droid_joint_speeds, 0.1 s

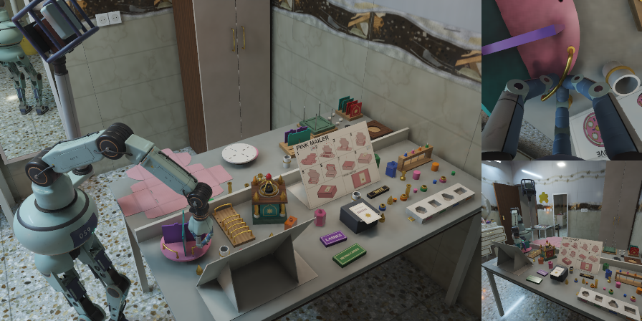R joints -9 53 71 3 56 22, 583 102 77, -10 4 -99, 96 -25 -11, 2, tips 0 -12 147, 6 5 146, -6 5 146. Torso joints 308. Base. Camera 1266 -909 1271, -36 75 -56, 91 41 -4

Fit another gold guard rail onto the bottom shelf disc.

[0.03, -0.01, 0.08, 0.08, -0.12, -0.08, 1.00, 0.000, 0.000, 0.000, 0.000, 0.000, 0.000, 0.000, 0.000, 0.000, 0.000, 0.000, 0.000, 0.00]
